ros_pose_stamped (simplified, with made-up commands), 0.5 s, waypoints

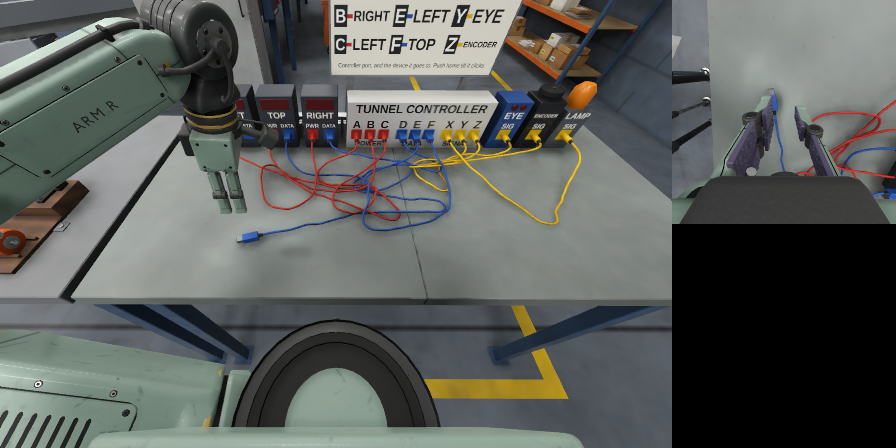R 549 189 107, -1 15 -99, 99 16 1, 28. Base. Head 0 52. Camera 232 0 429, 62 0 -78, 0 -100 0
pose: {position: {x: 0.5490, y: 0.1893, z: 0.1067}, orientation: {x: -0.646, y: -0.760, z: -0.052, w: 0.052}}
gripper: {position: 0.0280}
base: {forward: 0.0000, left: 0.0000, turn_left: 0.000}
head: {pan: 0.000, tilt: 0.902}

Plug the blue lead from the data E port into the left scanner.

pose: {position: {x: 0.5285, y: 0.1808, z: 0.0669}, orientation: {x: -0.604, y: -0.794, z: -0.042, w: 0.054}}
base: {forward: 0.0002, left: 0.0000, turn_left: 0.000}
